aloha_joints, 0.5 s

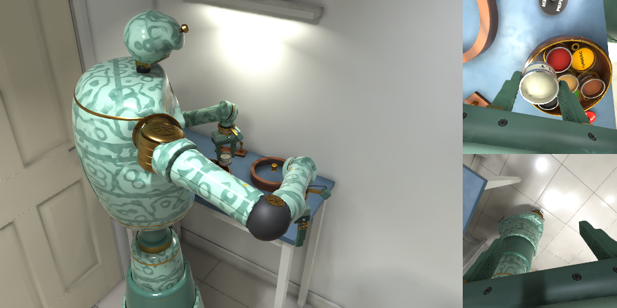R joints 80 59 -97 114 -130 92 -151, 386 -277 224, 0 0 -100, 0 -100 0, 110. L joints 7 29 -17 116 86 -141 0, 338 271 132, 0 0 -100, -99 -12 0, 52. Torso joints 519. Base. Camera -41 -1046 1051, 24 80 -55, 96 -28 3
[0.119, 0.512, -0.293, 2.021, 1.501, -2.461, -0.008, 0.48, 1.399, 1.036, -1.692, 1.995, -2.265, 1.613, -2.633, 1.00, 0.519, 0.000, 0.000, 0.000]

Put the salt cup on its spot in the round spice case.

[0.096, 0.508, -0.255, 2.024, 1.490, -2.458, 0.331, 0.39, 1.399, 1.036, -1.692, 1.996, -2.265, 1.613, -2.634, 1.00, 0.519, 0.000, 0.000, 0.000]
